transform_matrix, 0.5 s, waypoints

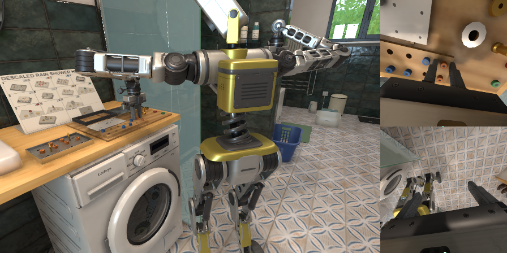R 241 -329 1130, 0 0 -100, 0 -100 0, 110. L 347 383 921, 0 1 -100, 66 -75 -1, 27. Base. Camera -689 356 1257, 90 -23 -37, -25 -97 -2
right matrix: 1.000 0.000 0.001 0.241 0.000 -1.000 0.000 -0.329 0.001 0.000 -1.000 1.130; gripper: 0.110
left matrix: 0.751 0.660 -0.002 0.347 0.660 -0.751 0.006 0.383 0.003 -0.006 -1.000 0.921; gripper: 0.027
base: 0.000 0.000 0.000

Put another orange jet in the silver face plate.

right matrix: 1.000 0.000 0.000 0.241 0.000 -1.000 0.000 -0.329 0.000 0.000 -1.000 1.130
left matrix: 0.752 0.660 0.001 0.348 0.660 -0.752 0.004 0.383 0.003 -0.002 -1.000 0.921; gripper: 0.000
